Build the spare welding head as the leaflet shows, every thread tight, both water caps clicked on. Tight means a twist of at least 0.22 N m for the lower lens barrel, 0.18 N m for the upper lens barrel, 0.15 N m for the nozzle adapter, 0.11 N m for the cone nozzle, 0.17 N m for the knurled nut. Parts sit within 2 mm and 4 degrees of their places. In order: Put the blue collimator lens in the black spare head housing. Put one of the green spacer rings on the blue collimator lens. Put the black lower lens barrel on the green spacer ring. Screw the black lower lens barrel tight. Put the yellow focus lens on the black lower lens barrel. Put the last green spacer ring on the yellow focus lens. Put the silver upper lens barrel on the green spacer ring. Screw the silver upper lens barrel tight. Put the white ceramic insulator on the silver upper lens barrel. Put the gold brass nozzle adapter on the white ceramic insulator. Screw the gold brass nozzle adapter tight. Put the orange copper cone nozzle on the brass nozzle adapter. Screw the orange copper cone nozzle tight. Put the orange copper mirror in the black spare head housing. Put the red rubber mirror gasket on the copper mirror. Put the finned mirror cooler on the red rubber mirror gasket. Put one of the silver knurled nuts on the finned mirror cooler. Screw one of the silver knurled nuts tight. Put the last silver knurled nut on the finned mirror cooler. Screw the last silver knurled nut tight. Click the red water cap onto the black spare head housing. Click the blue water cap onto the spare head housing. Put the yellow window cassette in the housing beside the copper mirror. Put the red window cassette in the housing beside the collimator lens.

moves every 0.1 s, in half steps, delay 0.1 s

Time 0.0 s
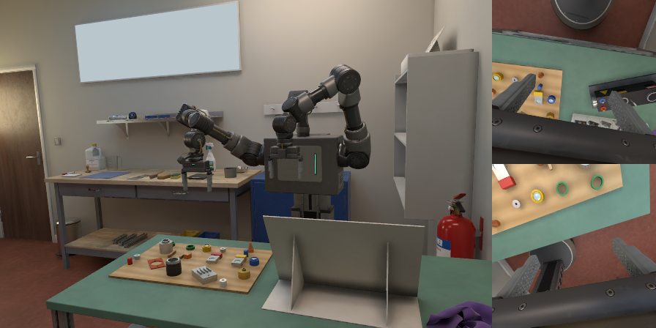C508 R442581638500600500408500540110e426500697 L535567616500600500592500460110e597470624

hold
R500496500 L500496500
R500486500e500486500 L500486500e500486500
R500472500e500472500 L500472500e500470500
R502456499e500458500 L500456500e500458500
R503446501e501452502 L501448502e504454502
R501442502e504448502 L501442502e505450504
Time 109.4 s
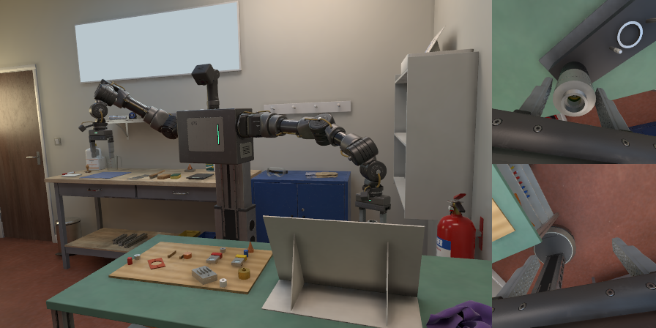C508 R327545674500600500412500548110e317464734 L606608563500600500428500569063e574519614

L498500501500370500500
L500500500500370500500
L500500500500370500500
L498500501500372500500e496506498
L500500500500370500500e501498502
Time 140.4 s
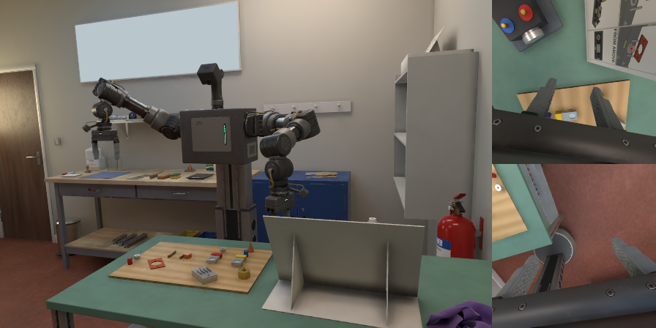C508 R338545658500600500408500538110e321464716 L521603548500600500439500421052e553513598

L382560479498484501500
L393570482498484501500
L416576485498486501500
L441574491500490500500
L470562494500494500500
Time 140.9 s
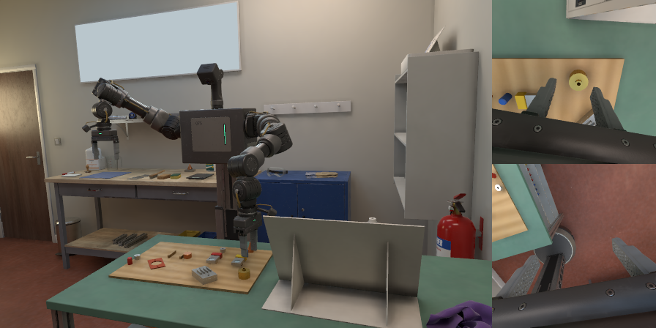C508 R338545658500600500408500538110e321464716 L495619544500600500450500413052e526525593

L486544497
L499524498498498501500
hold
hold
hold
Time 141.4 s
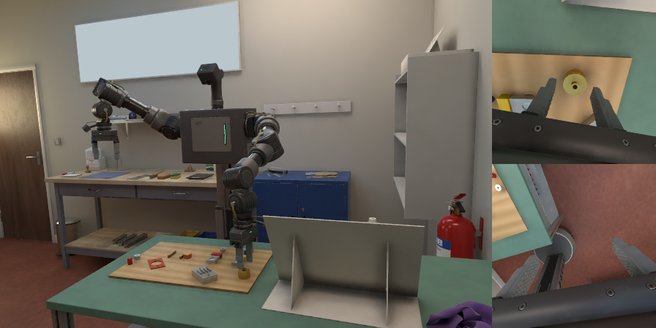C508 R338545658500600500408500538110e321464716 L492627543500600500452500412052e517532593

hold
L494510499
L492520498
L493536500
L497542499
L500540500
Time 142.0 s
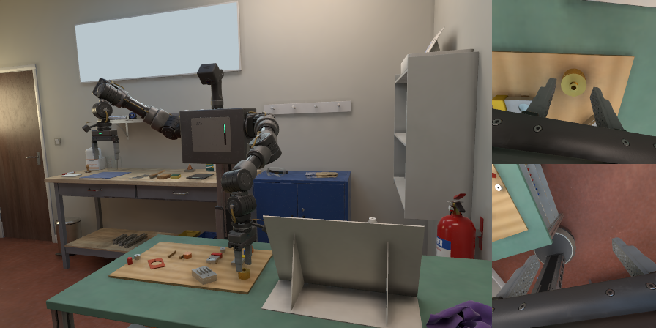C508 R338545658500600500408500538110e321464716 L491630543499600500452500412052e514535594

L500528500
L500516500
hold
hold
L500500500500500500460
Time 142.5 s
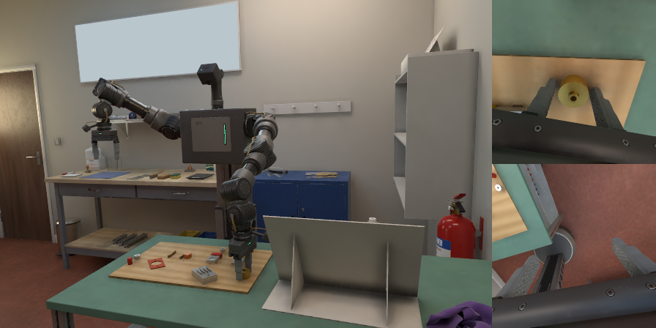C508 R338545658500600500408500538110e321464716 L491636543500600500452500412052e510540596

L500500500500500500460
L500500500500500500460
L500500500500500500460
L500500500500500500490
L500500500500500500490
